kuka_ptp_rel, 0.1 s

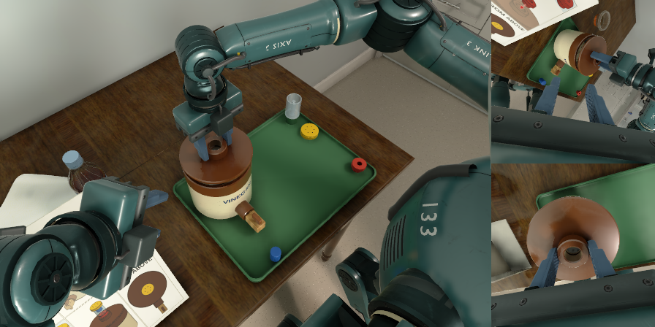R joints 104 -6 -97 63 -73 89 -112, 473 96 187, -1 0 -100, 0 -100 0, 46. L joints 124 91 -94 125 122 -76 -110, 359 272 303, 34 -55 -76, 38 -66 65, 40. Torso joints 299. Base. Camera 123 305 707, 44 -36 -82, -65 -76 -2

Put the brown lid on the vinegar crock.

R: PTP_REL {A1 -0.42, A2 0.11, A3 -0.28, A4 0.24, A5 -0.28, A6 -0.45, A7 0.07}
R: GRIP(35.8)
